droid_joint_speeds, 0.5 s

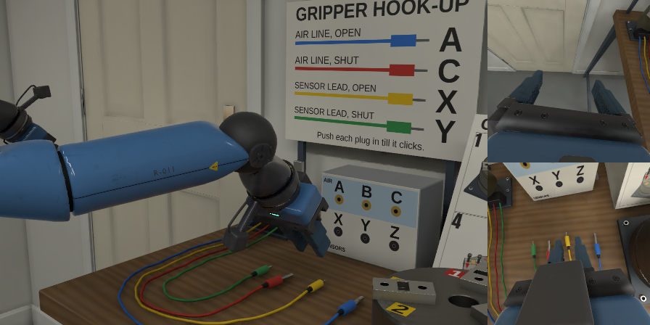R joints 24 -1 97 17 -58 -25, 548 -362 937, 66 -3 -75, -4 -100 0, 24. L joints 3 -13 115 8 -55 163, 517 211 987, 73 -8 -68, -18 -98 -8, 94. Torso joints 806. Base. Camera -97 -754 1209, 76 61 -20, 63 -78 -1

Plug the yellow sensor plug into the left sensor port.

[-0.08, 0.12, -0.49, 0.03, 0.38, -0.04, 0.74, 0.00, 0.00, 0.00, 0.00, 0.00, 0.00, 0.00, 0.000, 0.000, 0.000, 0.000]
